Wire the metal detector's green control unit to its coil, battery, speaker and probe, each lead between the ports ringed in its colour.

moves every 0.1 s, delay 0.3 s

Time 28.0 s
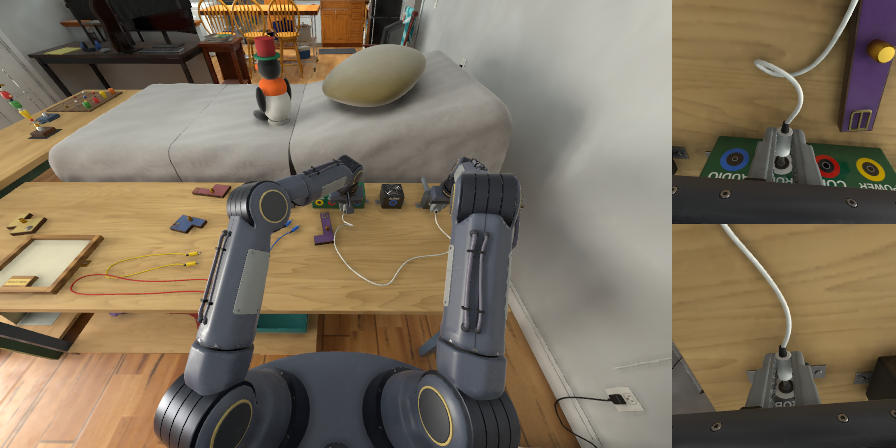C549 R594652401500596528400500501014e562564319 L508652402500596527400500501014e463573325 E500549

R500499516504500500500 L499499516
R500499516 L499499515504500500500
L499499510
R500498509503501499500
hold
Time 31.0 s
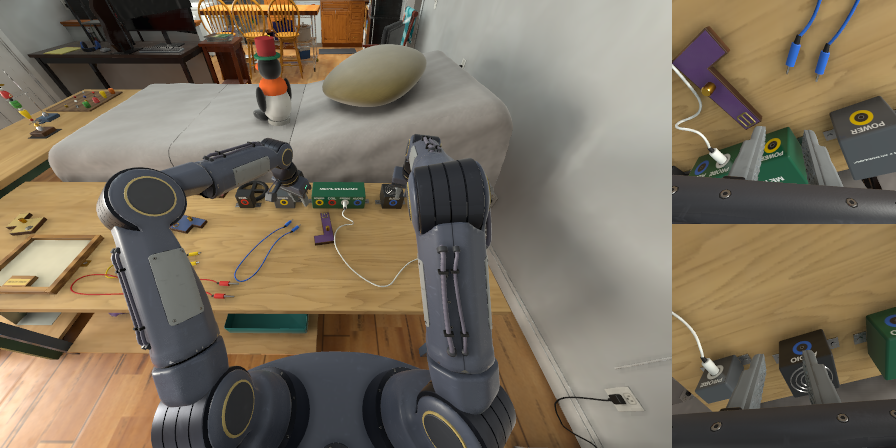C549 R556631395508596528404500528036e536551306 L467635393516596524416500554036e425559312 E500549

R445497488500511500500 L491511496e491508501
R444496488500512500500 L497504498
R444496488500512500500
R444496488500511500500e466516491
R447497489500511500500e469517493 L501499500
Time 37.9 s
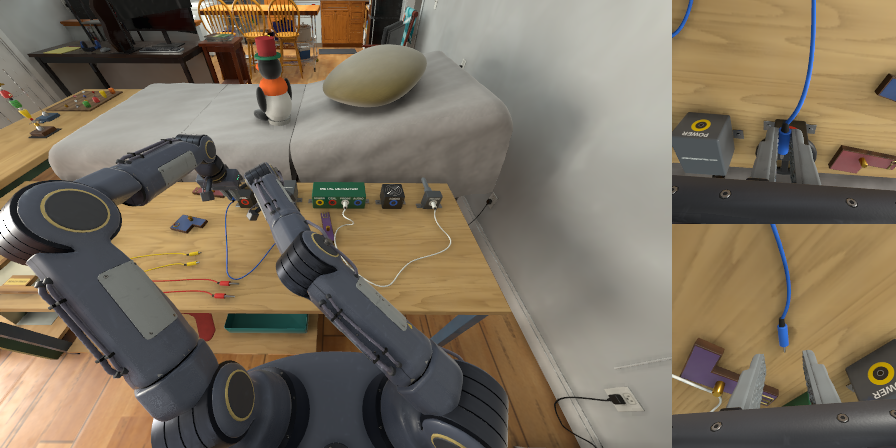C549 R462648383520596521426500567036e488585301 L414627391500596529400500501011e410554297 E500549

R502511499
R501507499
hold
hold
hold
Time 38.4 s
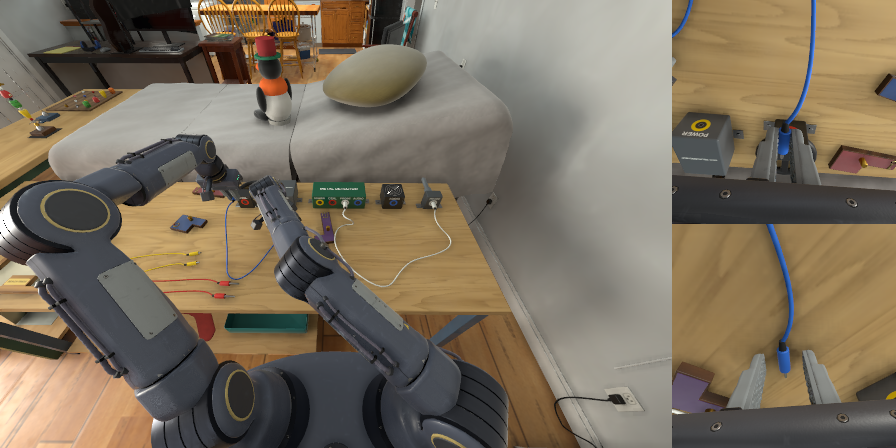C549 R462658383520596522426500567036e486588301 L414627391500596529400500501011e410553297 E500549

R501499499500501501464
hold
R501500499500500500500
hold
hold
hold
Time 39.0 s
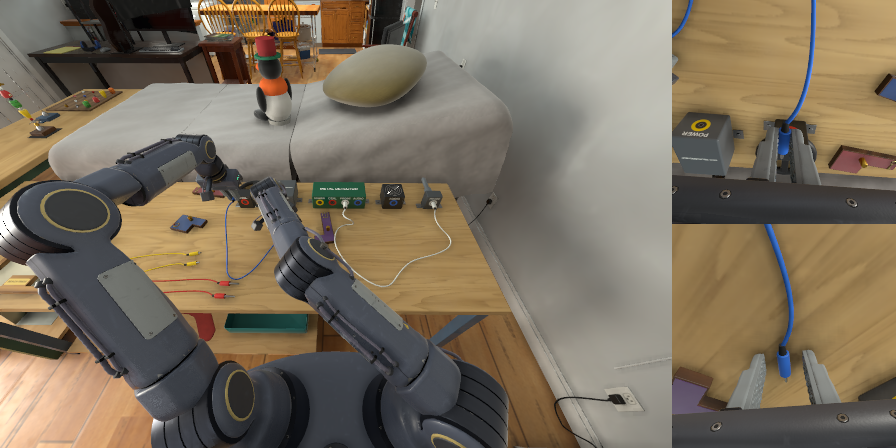C549 R462659383519596521426500567036e486589301 L414627391500596529400500501011e410553297 E500549

hold
hold
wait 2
R502485499 L505488496
R503470499501499500500 L510477492
R508454498501496500500e505477492 L517465487
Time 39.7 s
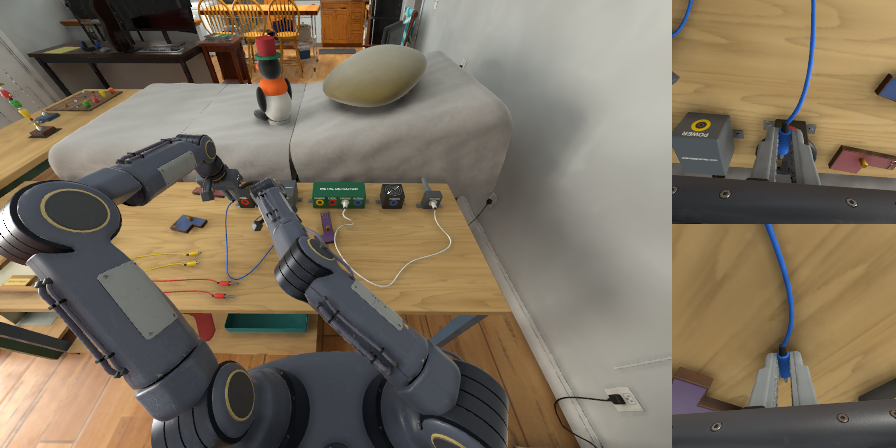C549 R462659383519596521426500567011e486589301 L414627391500596529400500501011e410553297 E500549

R514447496500492500500e507470489 L521461485
R520443495500489500500 L526458484500500499500
R524443495500487500500 L530459483
R526442494500485500500 L536462483
R528442494500485499500 L541466483
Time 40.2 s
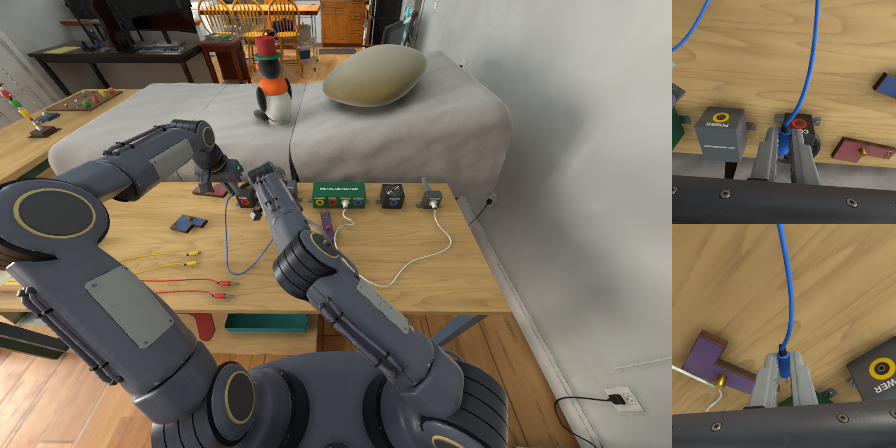C549 R465643382518596523422499563011e488579298 L420615387500595530400499501011e413548292 E500549

R530445494500486499500 L545473484
R534449493500486500500 L547479485
R540455492500487500500e527469485 L550485487
R547459491500487500500e529470484 L553489487
R552468490500489499500 L554494488
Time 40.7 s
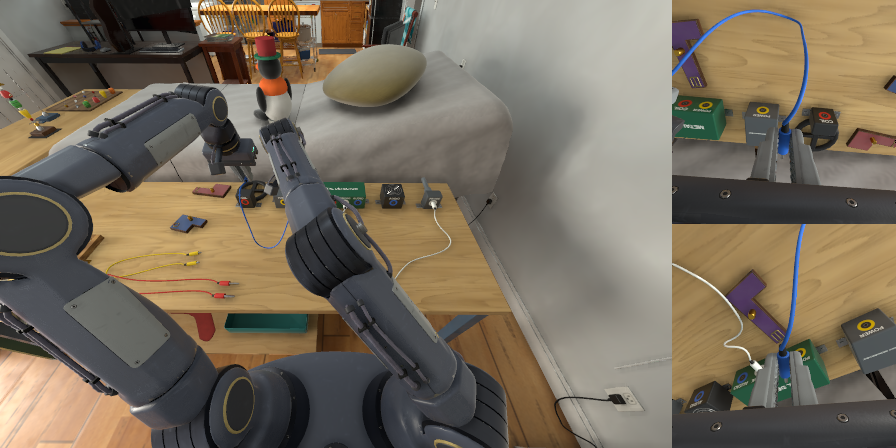C549 R478613380512596527409500541011e499558290 L439597379501595530400500501011e419542285 E500549

R557475489500491500500 L555497489
R559485488500492500500 L555499489
R560492488500493500500 L554499490
R561496488500495499500 L554501490
R562498488500496499500e533487487 L554504492e523506519
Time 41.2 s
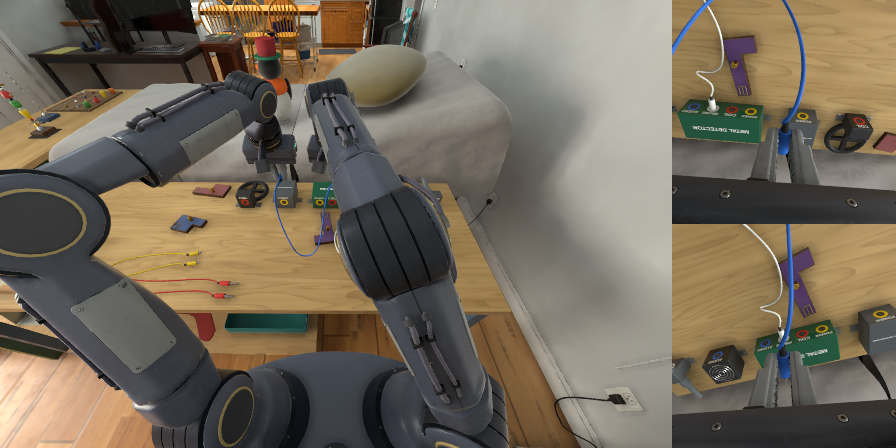C549 R502594375506596529402500520011e515542281 L466592372500595530400500501011e427540287 E500549

R561500488500496500500e532489489 L553510496
R561502489500495500500e533491491 L550516500
R560508492500495500500 L545524505
R558516497500496499500 L540532510
R546529506500496499500 L531538515
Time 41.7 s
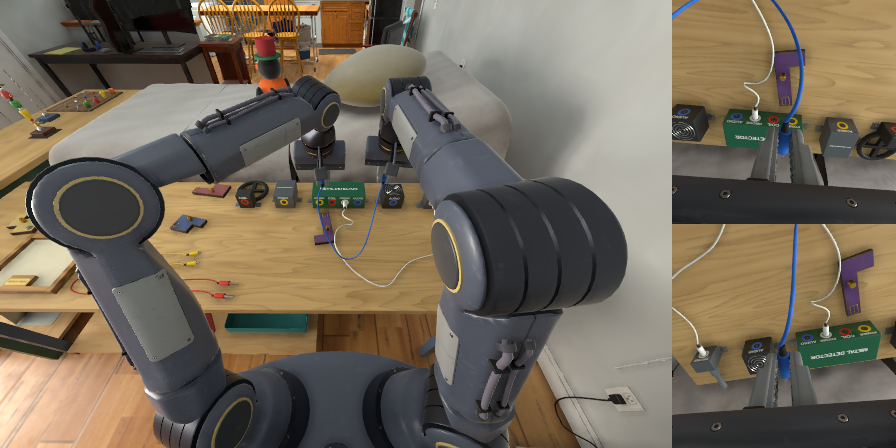C549 R534592369503595530401500510011e534533274 L493594368500596530400500501011e438542295 E500549

R534542514500497500500 L525542518
R516550520500498500500 L518544521
R504554524 L515546522
R494553527e485520542 L511545523
R489554528 L509546524
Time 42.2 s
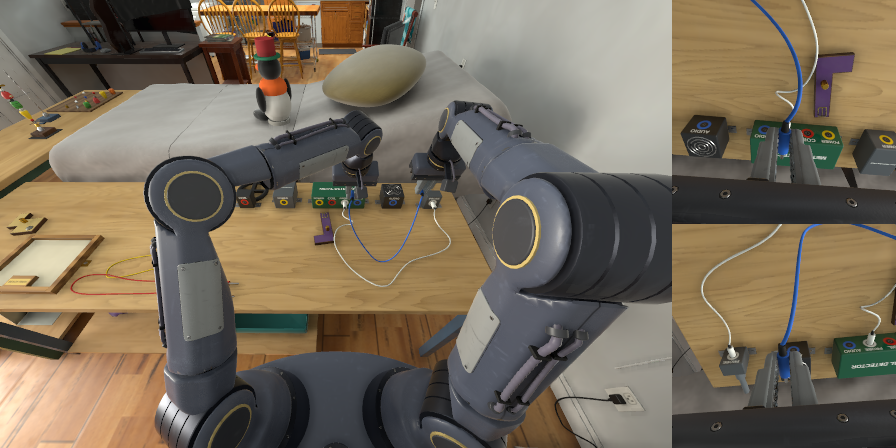C549 R560604370500596529400499502011e546533277 L512611374500596529400500501011e452549307 E500549

R487553529 L508544524
R489549527 L507538523
R491540525 L506530521
R493531524 L503525520
R496520522 L501517517
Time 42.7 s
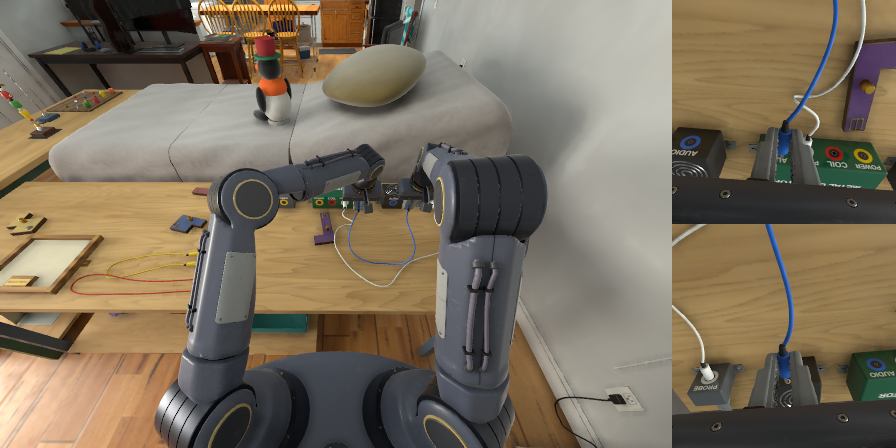C549 R559633384500596529400500501011e540544298 L519636387500596529400500501011e462563318 E500549

R498515518500500500500 L500513515
R499508511 L500507509
hold
hold
hold
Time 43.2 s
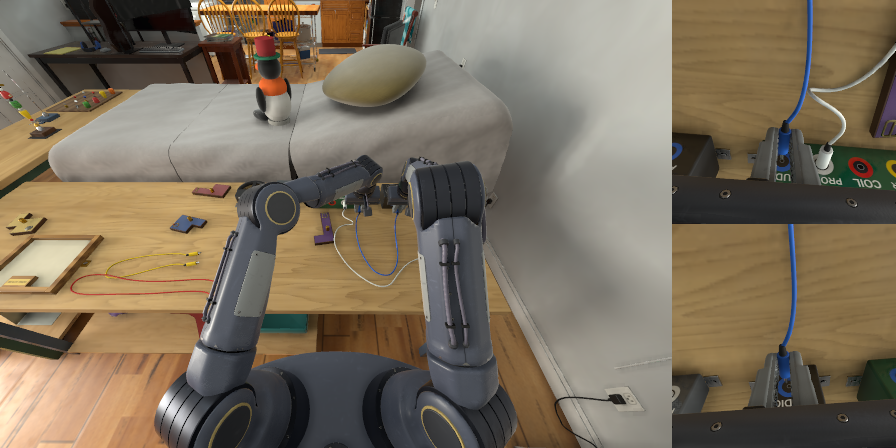C549 R556649396500596529400500501011e539556312 L521648397501596529400500501011e468574324 E500549

hold
R500499499
R499499499 L499499499
hold
hold
L499499499
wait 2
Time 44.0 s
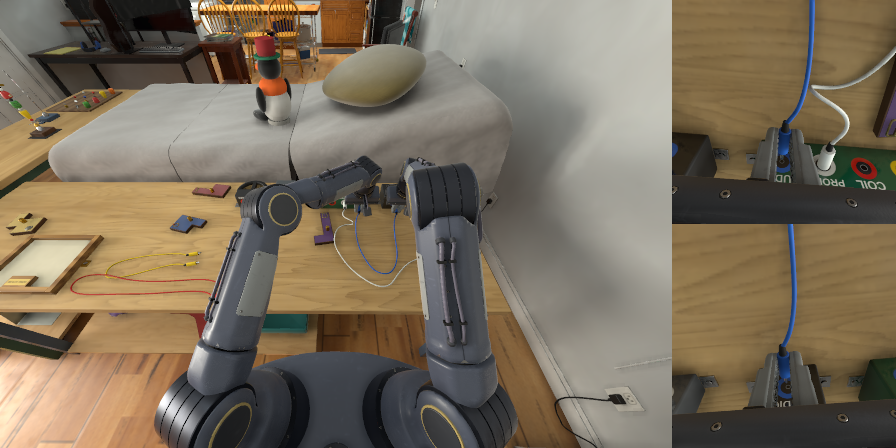C549 R556650398500596529400500501011e539557313 L521649398501595530400500501011e468575324 E500549

R499502505 L499503505499500500500
R499505510 L499507509
R499505510 L499507510
R500502508 L499503508
R500499507 L499499508
R500499508 L500499508
R499499510501500500500 L500499509501500500500
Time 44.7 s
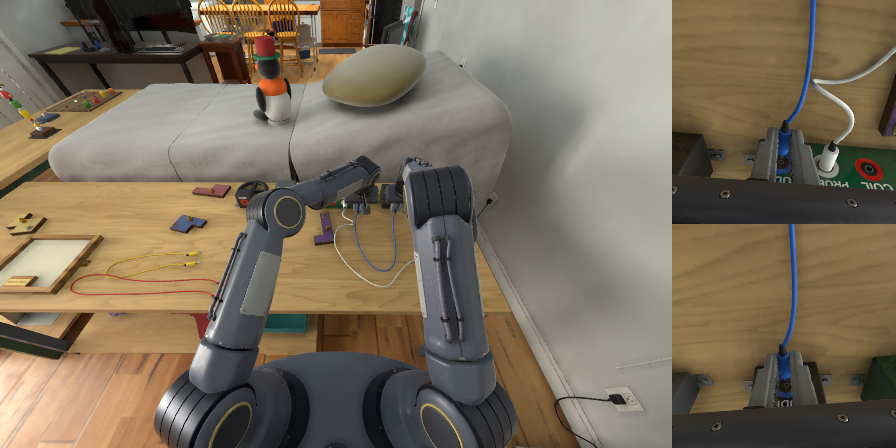C549 R556652401500596529400500501011e539560315 L521651401501596528400500501011e470579326 E500549

R500499511502500500500 L499499511502500500500
R500499511 L499499512
R500499513503500500500 L499499514503500500500
R500499511
hold
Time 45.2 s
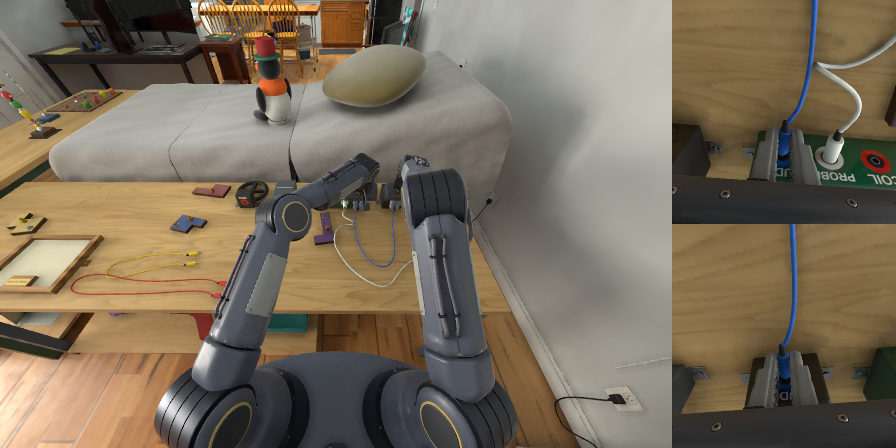C549 R556652405500596529400500501011e539563319 L521652405500596528400500501011e472584328 E500549

L499499509
hold
R500499508 L499499508
R500499503502500500500 L499499504502500500500
R499499499501500500525e496498498 L499499499500500500524
R499499498 L499499498
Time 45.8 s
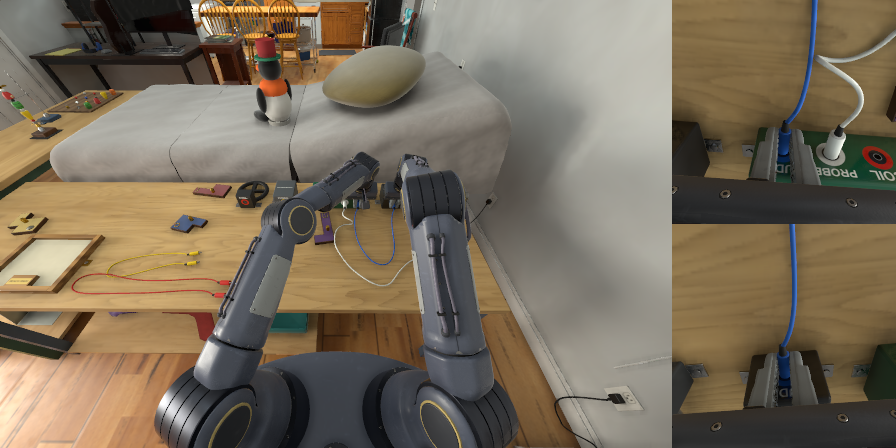C548 R556652407500596528400499501011e540565321 L521652407500596528400499501011e474587329 E500549

R499499498
hold
R500499498500500500500 L499499498500500500500
R500498499
R500497499 L500497498
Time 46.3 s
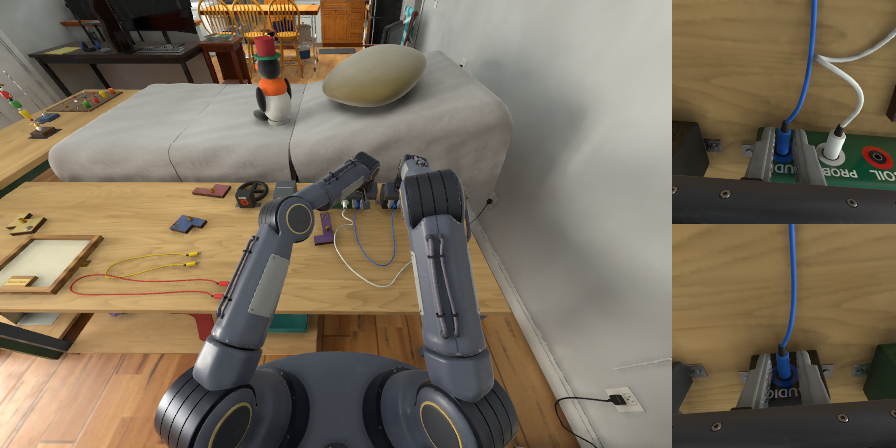C549 R556652405500596529400499501031e539563318 L521652406500596528400499501025e473585327 E500549

R500487496 L500487496
R500474492500501500500 L500474492500501500500
R500460483500504500500 L499461484500505500500e487476493
R501456474500510500500 L497456476500511500500
R503464462500518500500 L495464465500519500500
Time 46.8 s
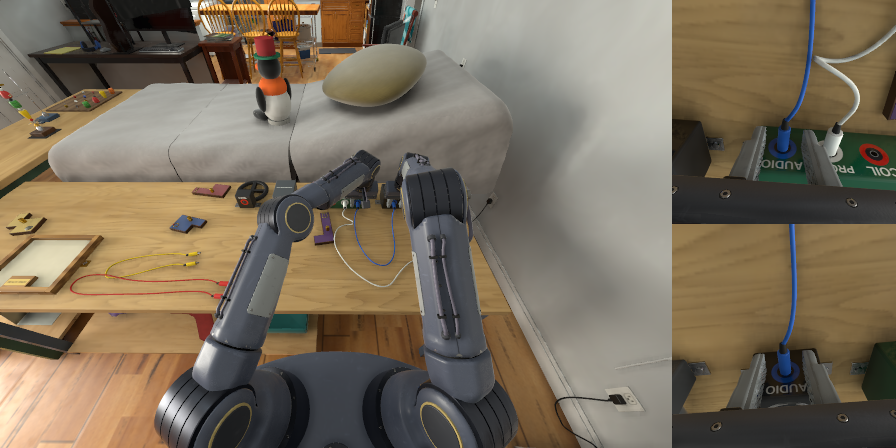C549 R556649404500596529400499502036e539562317 L521648405500596528400499501035e473584327 E500549

R505478453500525500500 L495479457500525499500
R506490449500528500500e476479465 L496492454500527499500
R507495447500528499500e473484467 L495496454500528500500
R506496447499529499500e473488467 L495497453500529500500
R506496447499529500500e475491469 L495497453500529500500
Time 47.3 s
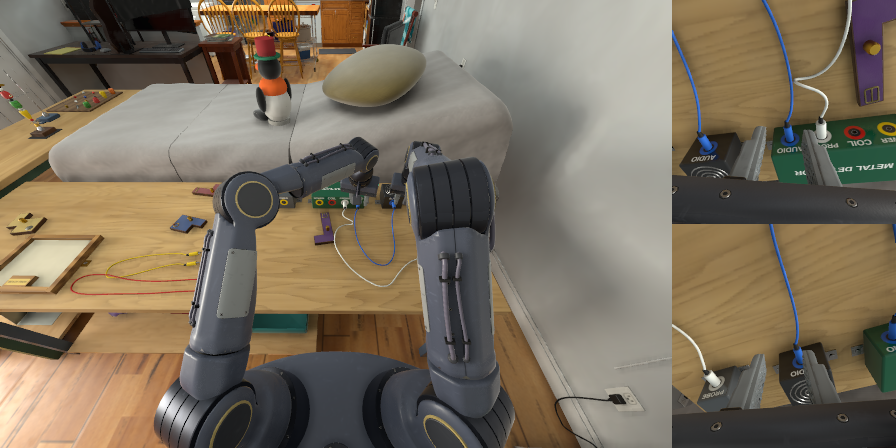C549 R557632387508596528405499530036e534548302 L519633389508596527405500531035e460566321 E500549

R506497447500529500500e474494470 L496498453499528500500
R506497446500529500500e473497470 L496498453499528500500
R506496446499529499500 L495498452499529499500
R506496446499529499500 L494498452500529499500e473497490
R505496446499528500500 L494498453500528500500e476498492
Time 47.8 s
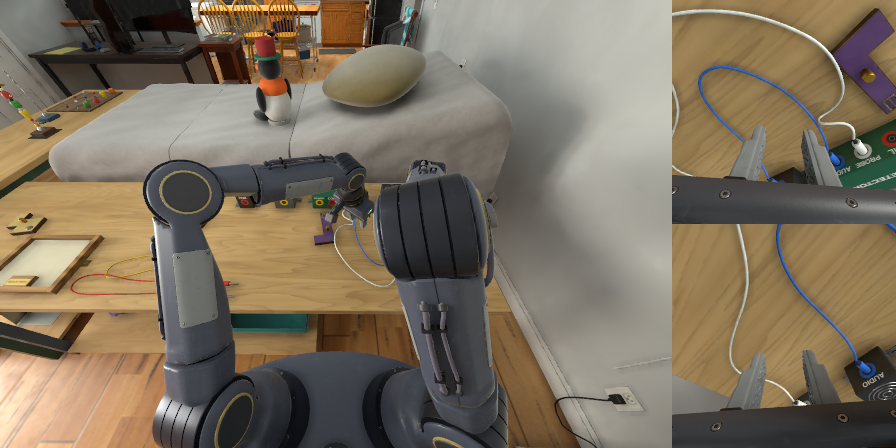C549 R561631360521596521432499574036e521541284 L517631365521596520433499574035e442556313 E500549

R505497447499528500500 L495498454499528500500
R505497449499527499500 L495497455499527500500
R505497452499526499500 L495498458500525500500
R504497461500521500500 L496498465500520500500
R502498473500514500500 L497499476499514500500
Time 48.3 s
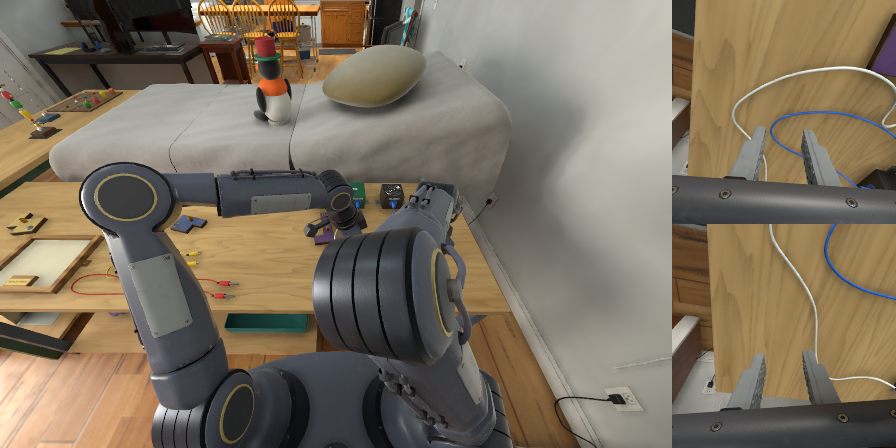C549 R563629332528596507477499597036e508542269 L514631341529596506478500598035e429553308 E500549

R501499486499507500500 L499499488499507500500
hold
R501499499
L500500499500500500500
L500500499
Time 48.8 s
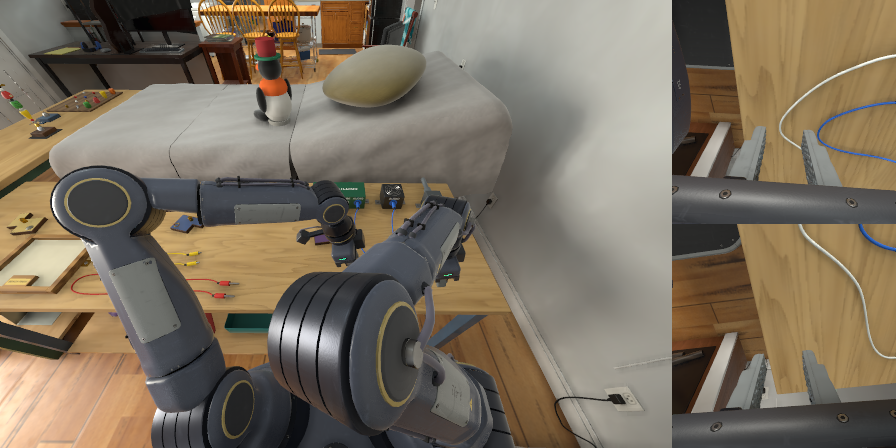C549 R565628318529596499505500600036e501545261 L512630328529596498505500600035e424552305 E500549

hold
B500505500
R500500499 B500514500
B500525500
B501534500
B501543500
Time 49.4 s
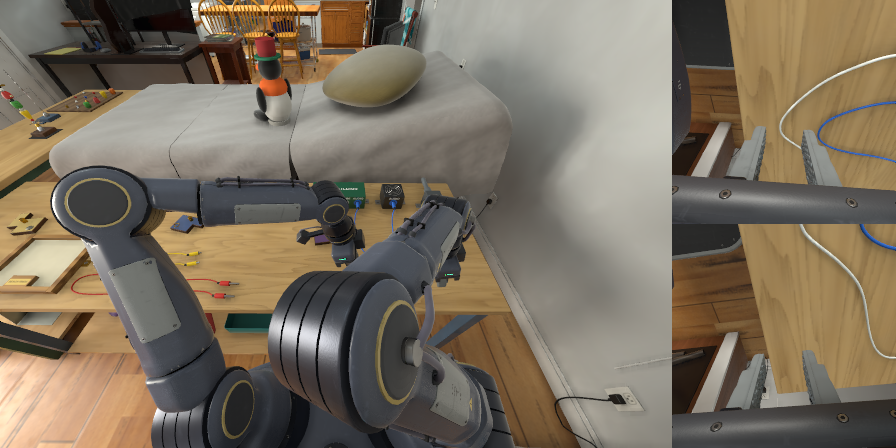C549 R564628318529596499504500600036e500545262 L512630328529596498505500600035e423552305 E500549

B501551499
B501558499
B501563500
B501568500
B500570500
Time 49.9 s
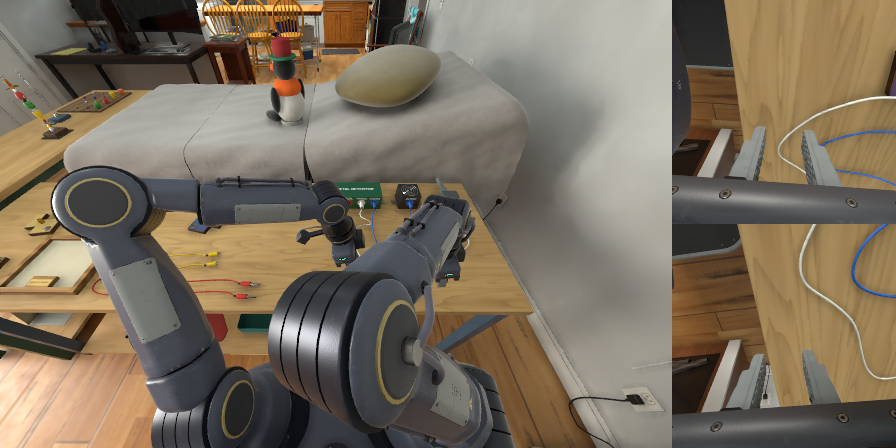C549 R564628318529596499504500600036e500545262 L512630328529596498505500600035e423552305 E500549

B501571499
B501571500
B501569500
B501566500
B501559499
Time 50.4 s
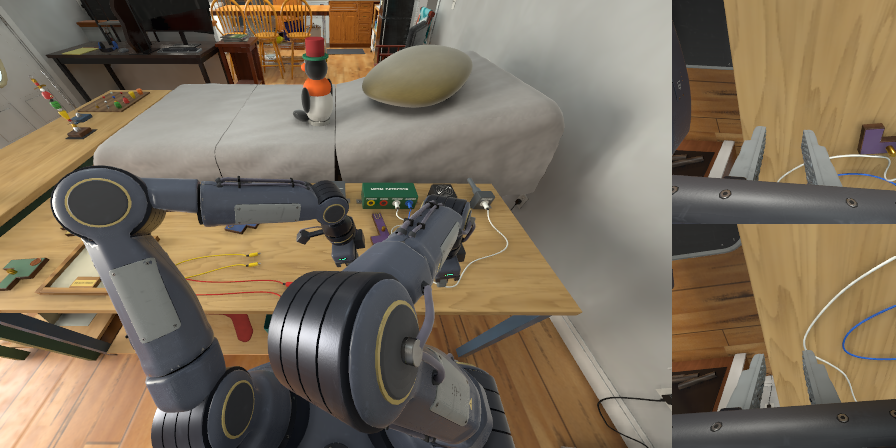C549 R565628318529596499504500600036e501545262 L512630328529596498505500600035e424552305 E500549

B501554500
B500545500
B500538500
B500527500
B500517500
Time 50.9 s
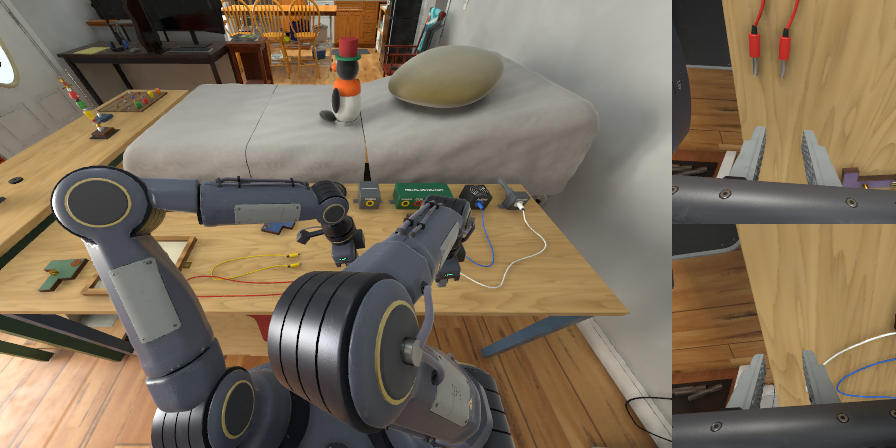C549 R565628318529596499504500600036e501545261 L513630328529596498505500600035e424552305 E500549

hold
hold
hold
hold
hold
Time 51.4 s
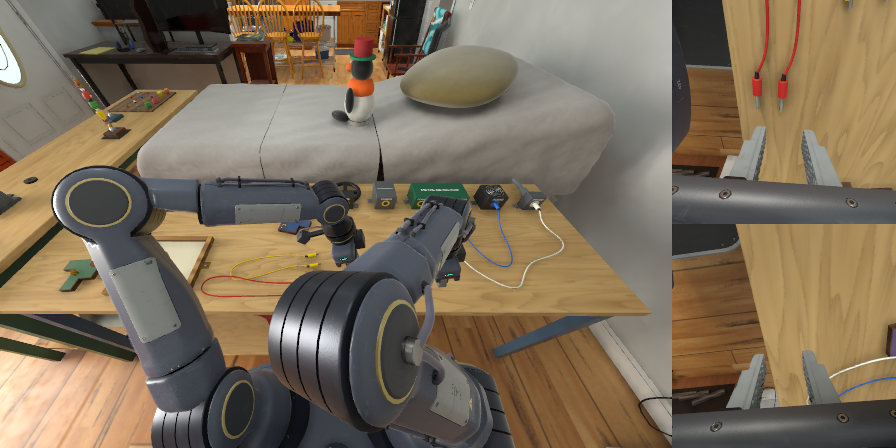C549 R565628318529596499504500600036e501545262 L513630328529596498505500600035e425552305 E500549

R498499500 L500508499
R497499500500501500500 L500518499
L499527499
L499530500
L499526500
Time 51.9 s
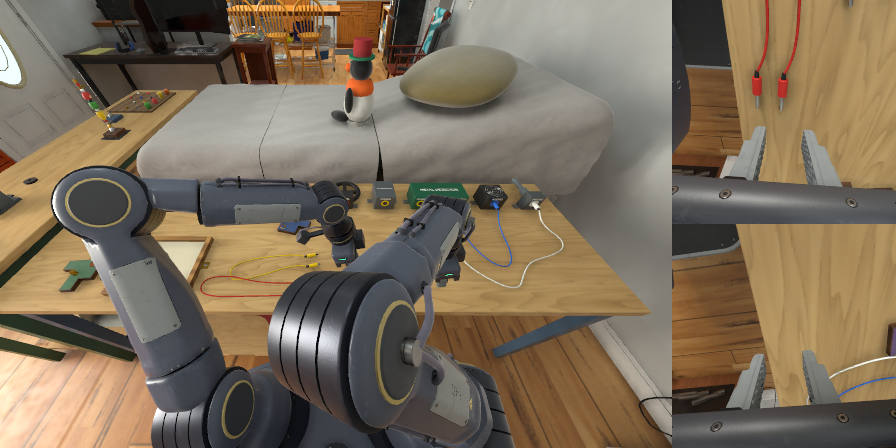C549 R564628318529596499504500600036e501545262 L512631328529596498505500600035e424553306 E500549

L499519499
R500499499 L500510499
hold
hold
hold
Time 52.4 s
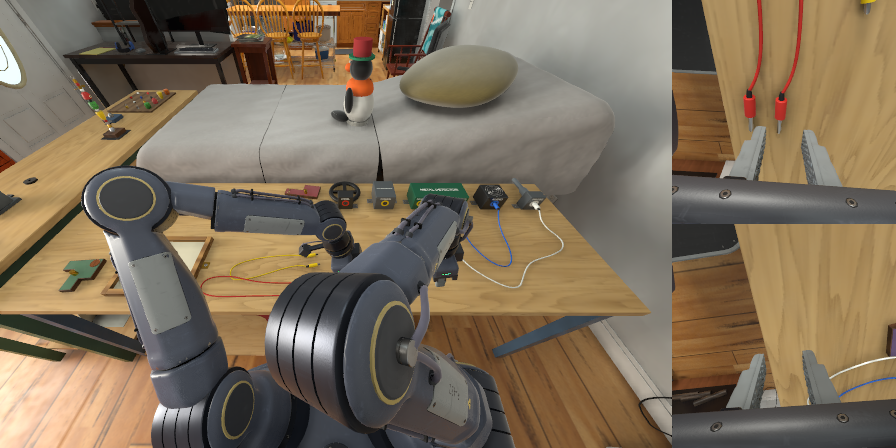C549 R564628318529596498505500600036e500545261 L512644328529596498505500600035e426556310 E500549

L501507498501500500500
L503516496
L503521496
L503521497
L502519498
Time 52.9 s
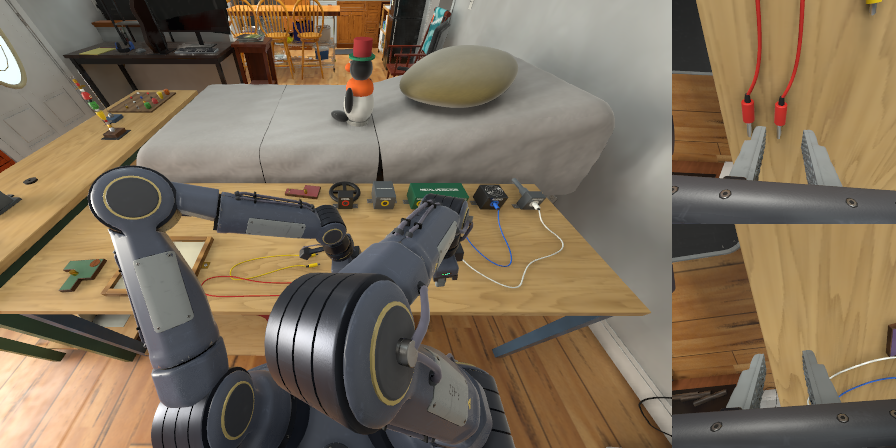C549 R564628318529596498505500600036e500545261 L512648328529596499505500600035e427557311 E500549

L501516498
L500511499
L500507499
L500503499
hold
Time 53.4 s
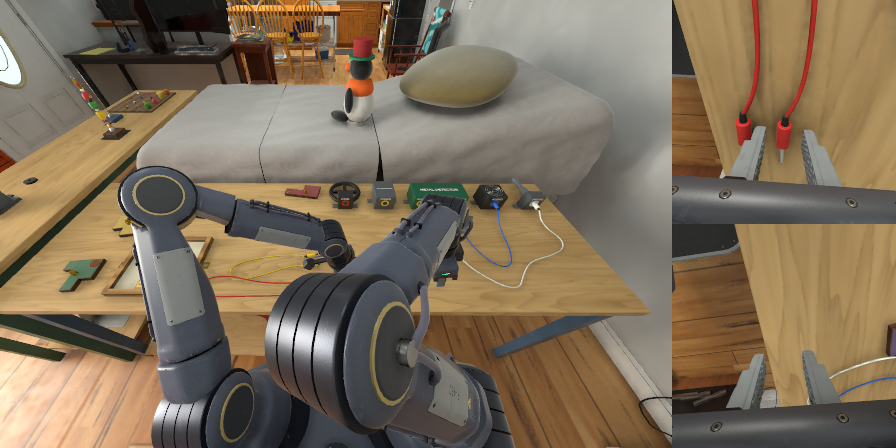C549 R564628318529596498505500600036e500545261 L513657327529596499505500600035e430560315 E500549

hold
L500500499500500500465
hold
hold
L500499500
hold
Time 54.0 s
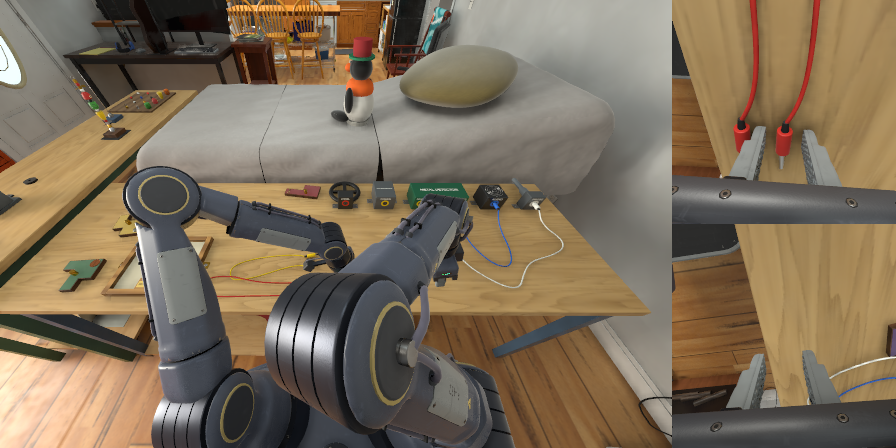C549 R564628318529596498505500600036e500545261 L513659327529596499505500600034e431560316 E500549

hold
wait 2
L499487499500499500500e494497495
L498476499500498500500e490492490
Re510492496 L498480499e493493492
Re520485492 Le497497497
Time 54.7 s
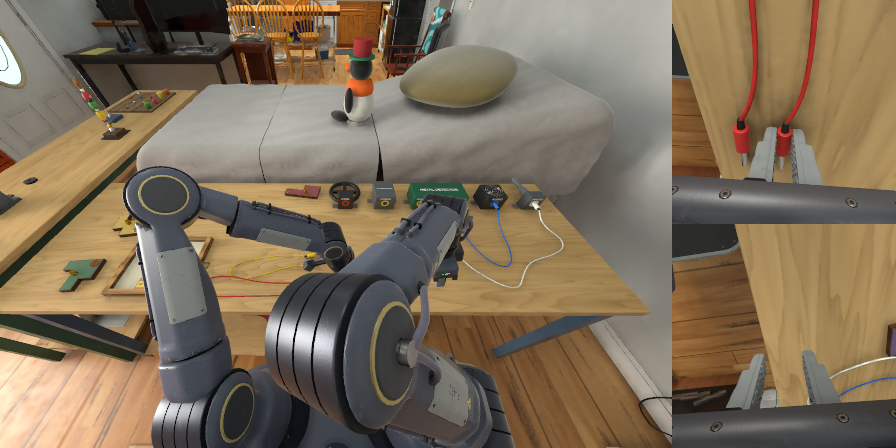C549 R564628318529596498505500600036e500545261 L513659327529596499505500600014e431561316 E500549

Re525483491 L500499500
Re526484492
R495501499e521488492 L491491500501495500500
R485505499e509495492 L475476501501487500500
R471509498e494503492 L459468502500478500500
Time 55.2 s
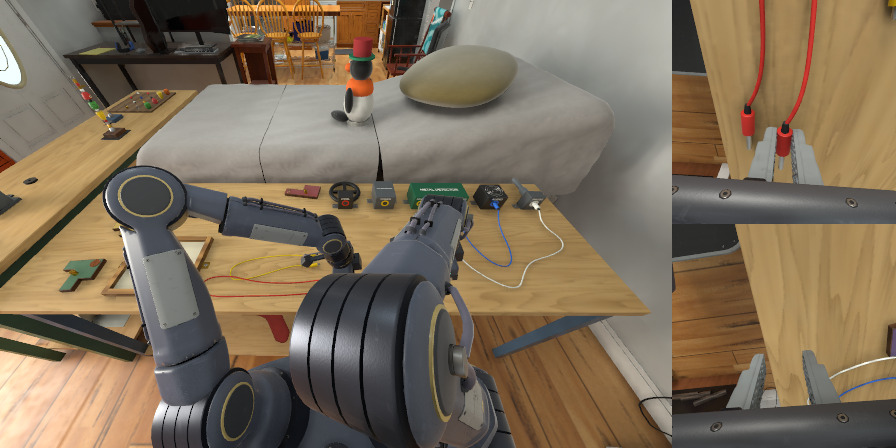C549 R564628318529596498505500600036e507541259 L512652327529596499503500600014e428558313 E500549

R460513498 L451474503499474500500
R453516498 L447480504500472500500
R450517497500499500500 L446481504500471501500
R449517497 L446481504500471501500
R448518497 L444481504500470500500
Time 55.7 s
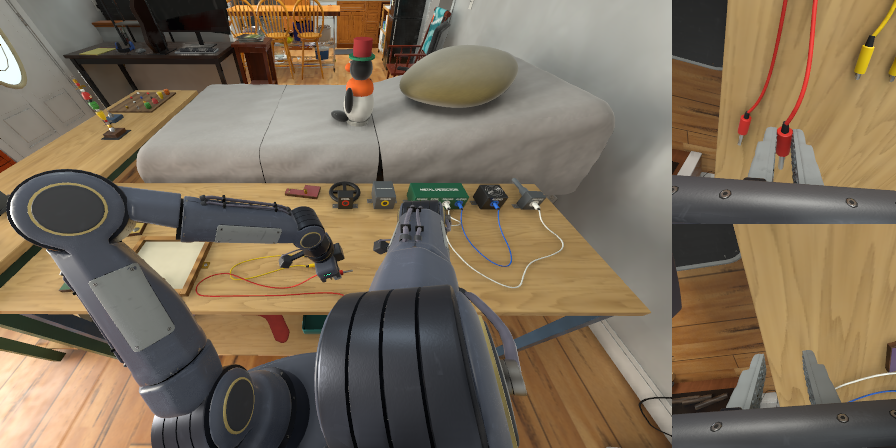C549 R553632318529596498505500600036e508540255 L497642328529596508476500597014e418548296 E500549

R450517498 L446482503500472500500
R453516498 L449482503500473500500
R459513499 L455484503500476500500
R470510499 L466487502500482501500
R483505499 L480492501500489501500
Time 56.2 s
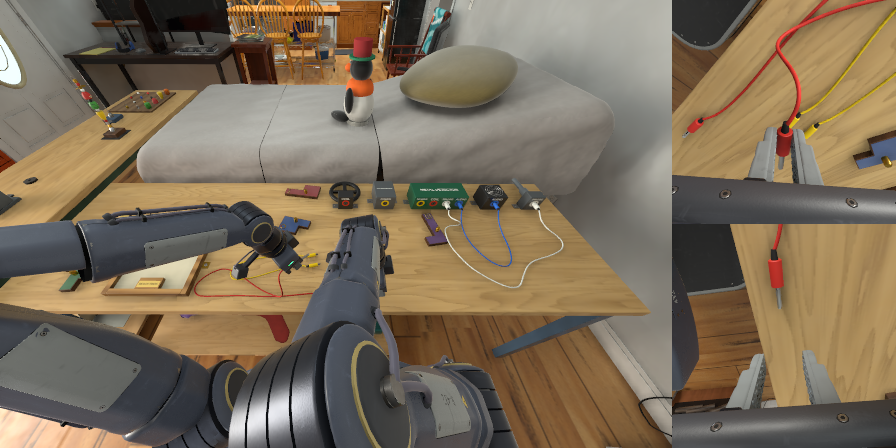C548 R527641317530595499504500600036e496548250 L469633331521595521430500572014e415537266 E500549

R493502499
hold
hold
hold
L501499499
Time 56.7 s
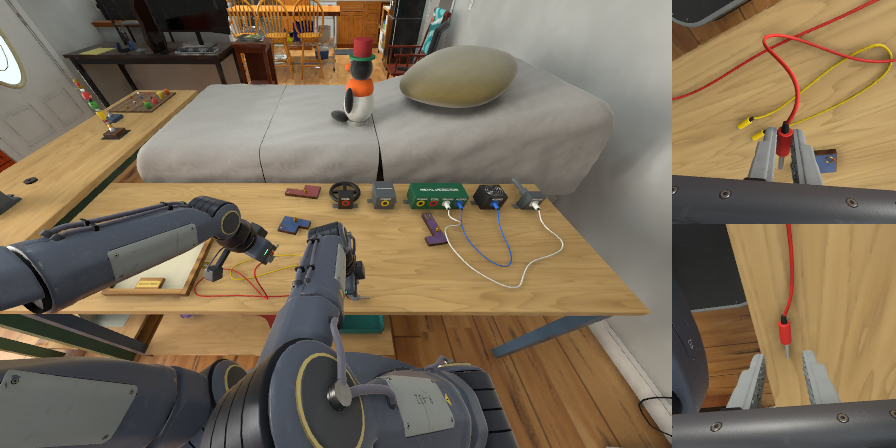C548 R513645317530595499504500600036e491553248 L454627332514595526413500549014e420534253 E500549

hold
R502500500
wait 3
R501508500
R501517500
R501521500
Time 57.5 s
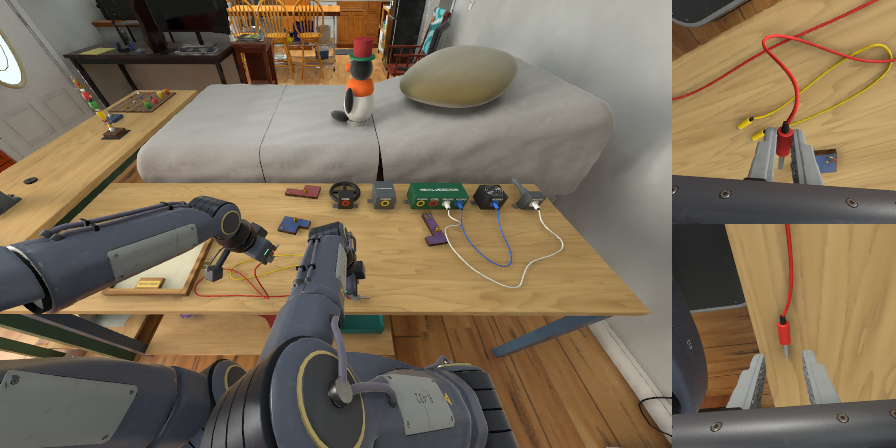C549 R513646317529596499504500600036e491553249 L454627332514595526413499550014e420534253 E500549

R500520500
R501518500
R501515500
R501511499
R500507499
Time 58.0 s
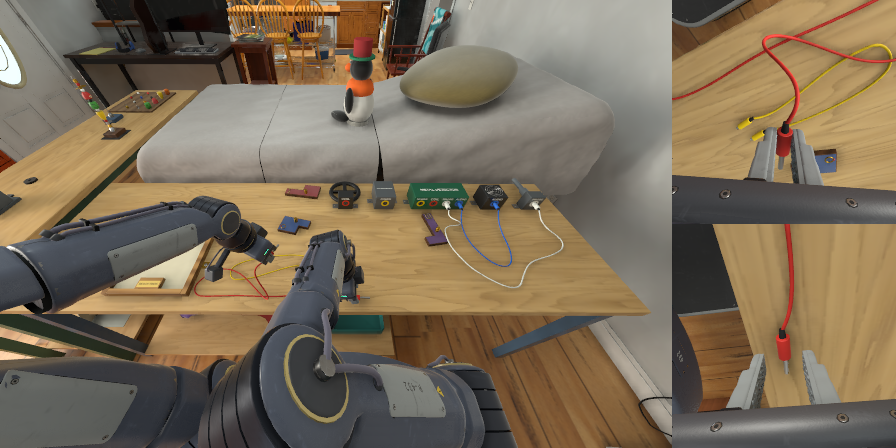C549 R513654317530596499504500600036e488556252 L454627332514595526413499550014e420534253 E500549

R500503499
hold
hold
R501499500500500500464
hold
